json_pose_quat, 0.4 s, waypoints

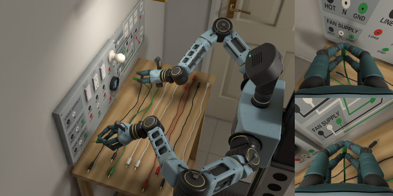R 605 -159 96, 90 -13 -41, -31 -86 -40, 0, tips 19 -4 132, 19 7 132, -19 10 132, -19 -7 132. L 598 273 129, 87 20 -46, 31 -94 17, 0, tips 19 5 132, 19 -6 132, -19 -9 131, -19 9 131. Base. Camera 174 963 1169, 23 -66 -71, -94 -33 0
{"right": {"position": [0.605, -0.159, 0.096], "rotation": [0.085, -0.802, 0.248, -0.537], "gripper": 0.000, "thumb": [0.019, -0.004, 0.132], "index": [0.019, 0.007, 0.132], "middle": [-0.019, 0.010, 0.132], "ring": [-0.019, -0.007, 0.132]}, "left": {"position": [0.598, 0.273, 0.129], "rotation": [0.011, -0.835, -0.177, -0.521], "gripper": 0.000, "thumb": [0.019, 0.005, 0.132], "index": [0.019, -0.006, 0.132], "middle": [-0.019, -0.009, 0.131], "ring": [-0.019, 0.009, 0.131]}, "base": [0.000, 0.000, 0.000]}

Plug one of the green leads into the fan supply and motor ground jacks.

{"right": {"position": [0.602, -0.068, 0.118], "rotation": [0.207, -0.798, 0.155, -0.544], "gripper": 0.001, "thumb": [0.019, 0.002, 0.129], "index": [0.019, -0.002, 0.128], "middle": [-0.019, -0.001, 0.128], "ring": [-0.019, 0.003, 0.128]}, "left": {"position": [0.607, 0.272, 0.141], "rotation": [-0.067, -0.840, -0.056, -0.536], "thumb": [0.019, -0.001, 0.129], "index": [0.019, 0.004, 0.127], "middle": [-0.019, -0.002, 0.128], "ring": [-0.019, 0.002, 0.128]}}
